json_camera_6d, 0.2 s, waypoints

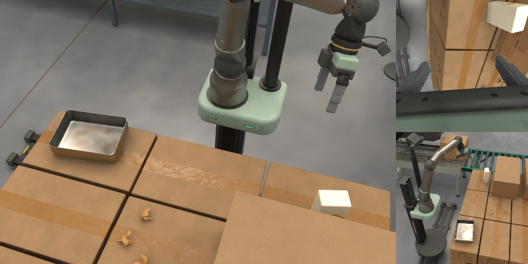R 316 -88 990, -18 84 51, -2 52 -85, 110. Camera 2023, 0 -65 -76
{"arm": {"position": [0.316, -0.088, 0.990], "rotation": [0.984, 0.164, 0.075, -0.021, 0.519, -0.855], "gripper": 0.110}}

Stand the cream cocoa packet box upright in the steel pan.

{"arm": {"position": [0.317, -0.054, 0.980], "rotation": [0.949, 0.059, 0.309, 0.244, 0.481, -0.842], "gripper": 0.110}}
